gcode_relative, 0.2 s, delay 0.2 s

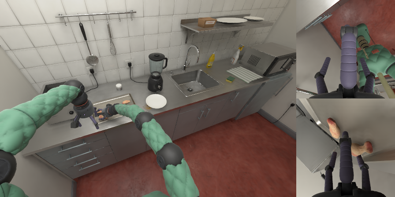R 813 101 35, 53 59 -61, -41 -46 -79, 66. L 548 115 266, 0 0 -100, 0 -100 0, 102. Camera 54 -29 830, 68 -27 -68, -36 -93 0

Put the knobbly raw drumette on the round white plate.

T1 G91 G1 X-6.9 Y4.0 Z0.9 A0.2 B0.0 C0.8 S62.4
